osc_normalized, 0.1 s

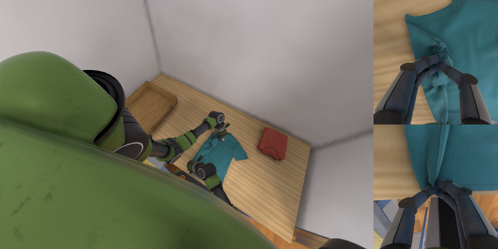R 207 64 26, 0 0 -100, 4 -100 0, 0, tips 0 -6 146, 12 6 148, -12 5 147. L 504 32 49, 11 1 -99, -34 -94 -4, 0, tips 0 10 144, 12 -2 145, -12 -1 146. Base. Camera 86 34 935, 38 25 -89, 55 -84 0

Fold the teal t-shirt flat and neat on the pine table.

[0.000, 0.000, 0.000, 0.000, 0.000, 0.000, 1.00, 0.000, 0.000, 0.000, 0.000, 0.000, 0.000, 0.000, 0.000, 0.000, 0.000, 0.053, 0.049, -0.004, -0.001, 0.056, 1.00, 0.000, 0.000, 0.000, 0.000, 0.000, 0.000, 0.000, 0.000, 0.000, 0.000, 0.000, 0.000]
